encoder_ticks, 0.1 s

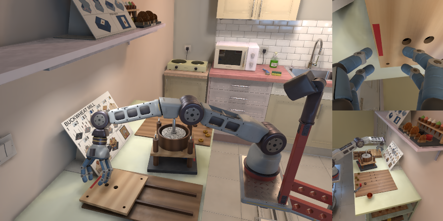R joints -20 62 40 29 72 -162, 1018 387 67, -3 47 -88, -100 6 7, 53, tips 18 -35 146, 18 35 146, -18 34 147, -18 -35 147. Torso joints 338. Base. Camera 553 1035 746, 22 -88 -43, -97 -25 1
1816,2751,2497,2373,2871,201,53,18,-35,146,18,35,146,-18,34,147,-18,-35,147,338,0,0,2048

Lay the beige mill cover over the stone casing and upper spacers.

1816,2751,2502,2374,2865,200,54,18,-34,146,18,35,147,-18,34,147,-18,-35,147,338,0,0,2048
